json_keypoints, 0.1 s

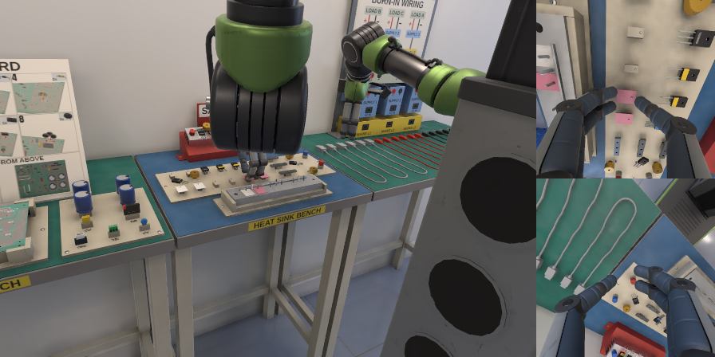R 447 -253 112, 0 0 -100, -71 71 0, 23, tips 0 -21 145, 12 20 146, -12 20 146. L 473 26 29, 0 0 -100, 100 0 0, 24, tips 0 21 145, 12 -20 147, -12 -20 147. Base. Camera -227 386 392, 77 -46 -43, -48 -87 7
{"right": {"points": [447.1, -252.9, 232.4, 462.0, -268.0, 112.4, 431.2, -237.3, 112.5], "thumb": [0.0, -20.9, 145.4], "index": [11.5, 19.7, 146.5], "middle": [-11.5, 19.7, 146.5]}, "left": {"points": [473.7, 25.8, 149.3, 495.3, 25.7, 29.2, 451.3, 25.6, 29.3], "thumb": [0.0, 21.3, 145.5], "index": [11.5, -19.8, 146.7], "middle": [-11.5, -20.0, 146.8]}, "base": [0.0, 0.0, 0.000]}

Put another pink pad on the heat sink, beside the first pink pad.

{"right": {"points": [447.0, -252.9, 232.2, 461.9, -268.2, 112.2, 430.9, -237.2, 112.3], "thumb": [0.0, -21.2, 145.5], "index": [11.5, 19.5, 146.0], "middle": [-11.5, 19.5, 146.0]}, "left": {"points": [473.7, 25.9, 145.0, 495.4, 25.8, 24.9, 451.3, 25.7, 25.0], "thumb": [0.0, 21.3, 145.4], "index": [11.5, -19.9, 146.7], "middle": [-11.5, -20.1, 146.7]}, "base": [0.1, 0.0, 0.000]}
